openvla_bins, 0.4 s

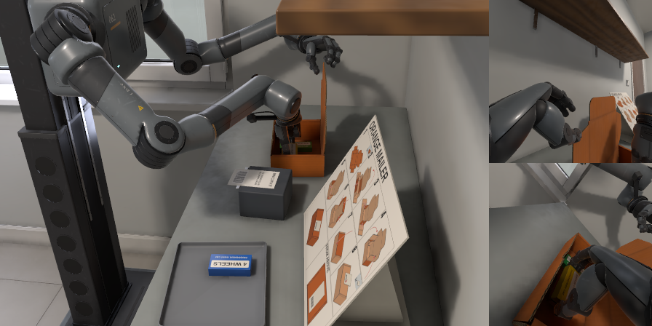R 121 -40 1518, 17 86 49, 8 -50 86, 72, tips 17 2 124, 28 90 125, 6 91 125, -14 42 56. L 228 -281 1577, 3 87 -49, -69 37 62, 34, tips 17 -22 123, 26 -72 125, 6 -72 125, -13 -40 67. Base. Camera 778, -5 -86 -50

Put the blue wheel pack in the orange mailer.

128 128 128 128 128 128 214 128 126 128 128 131 128 128 131 128 128 126 134 128 128 128 128 128 128 90 128 128 128 128 128 128 128 128 128 128 128 128 128 128 128
